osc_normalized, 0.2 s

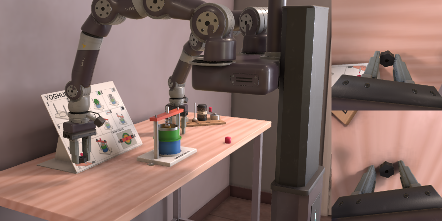R 506 -415 14, 0 0 -100, -97 -23 0, 53. L 486 265 75, 0 0 -100, 24 97 0, 33. Base. Camera -441 1308 506, 49 -85 -20, -86 -50 0

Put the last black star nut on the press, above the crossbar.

[0.005, 0.001, -0.001, 0.000, 0.000, 0.000, 0.71, 0.000, 0.000, 0.000, 0.000, 0.000, 0.000, 1.00, 0.000, 0.000, 0.000]
